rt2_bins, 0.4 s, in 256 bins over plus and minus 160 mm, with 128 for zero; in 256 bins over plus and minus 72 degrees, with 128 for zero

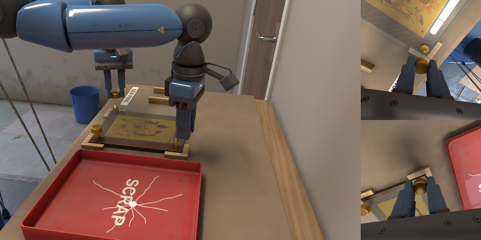R 588 -78 84, 1 0 -100, -21 -98 0, 24. L 377 89 83, 0 0 -100, -93 -37 0, 23. Base. Camera 622 -622 401, -8 88 -47, 99 11 5

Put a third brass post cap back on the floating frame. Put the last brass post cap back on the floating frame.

0 116 133 128 128 129 130 213 131 115 128 128 128 150 214 128 128 128
